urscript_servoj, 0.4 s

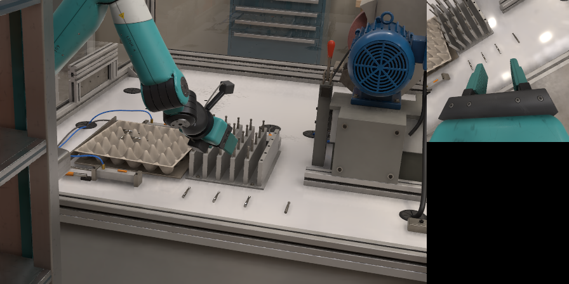R joints 88 29 132 -47 -7 120, 433 -484 197, 73 -31 -61, -39 -92 -1, 46. Torso joints 744. Camera -1019 -806 756, 91 21 -35, 24 -97 5
servoj([1.5418, 0.5113, 2.3086, -0.8173, -0.1187, 2.0912])
rq_move(131)
set_torso([0.744])

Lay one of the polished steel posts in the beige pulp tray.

servoj([1.3804, 0.7764, 2.0693, -0.8031, -0.0934, 2.0509])
